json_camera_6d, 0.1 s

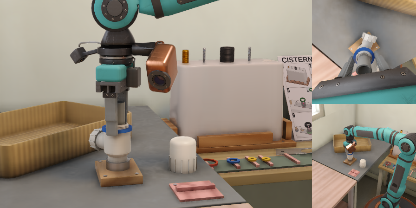R -75 41 937, 0 98 20, 20 -19 96, 59. Camera 326, 0 -98 -19
{"arm": {"position": [-0.075, 0.041, 0.937], "rotation": [-0.979, -0.041, 0.199, 0.203, -0.192, 0.960], "gripper": 0.059}}

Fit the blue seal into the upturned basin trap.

{"arm": {"position": [-0.075, 0.038, 0.936], "rotation": [-0.979, -0.040, 0.199, 0.203, -0.192, 0.960], "gripper": 0.072}}
